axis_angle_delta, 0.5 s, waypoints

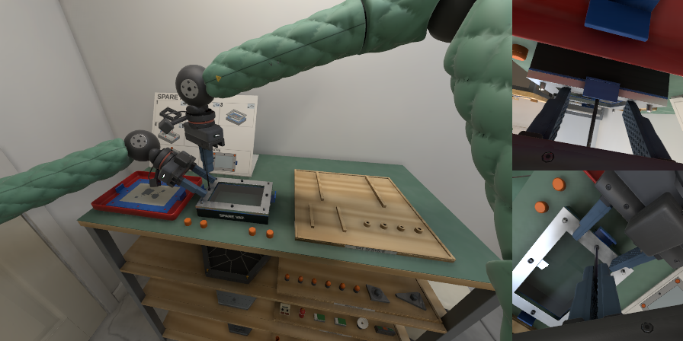R 619 67 118, -1 0 -100, 76 64 0, 3. L 618 79 55, -23 -79 -56, 96 -28 0, 60. Base. Camera 148 -9 379, 85 -11 -51, -13 -99 0

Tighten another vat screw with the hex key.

right position: -0.2 -0.1 -0.3; rotation: -0.01 0.00 -1.00 22.7; gripper: 0.0
left position: 0.0 -0.1 -0.7; rotation: 0.92 -0.39 -0.08 1.0
base: 0.0 0.0 0.0
